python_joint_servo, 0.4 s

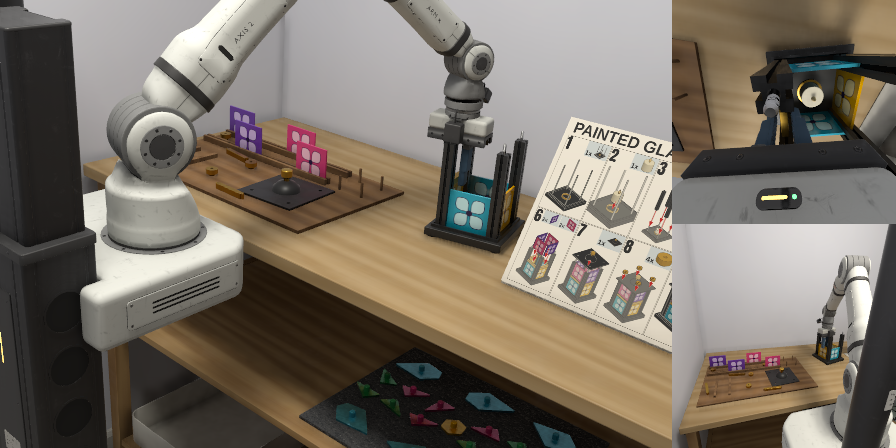R joints 21 37 93 0 50 -34, 602 -203 104, 0 0 -100, 23 -97 0, 20. Torso joints 508. Base. Camera -669 -1005 626, 70 60 -39, 67 -74 6
arm.servo_j([0.359, 0.643, 1.623, -0.001, 0.877, -0.587])
arm.gripper.move(0.020)
torso.move(0.508)
base.move(0.000, 0.000, 0.000)

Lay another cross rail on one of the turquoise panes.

arm.servo_j([0.359, 0.596, 1.600, -0.001, 0.946, -0.587])
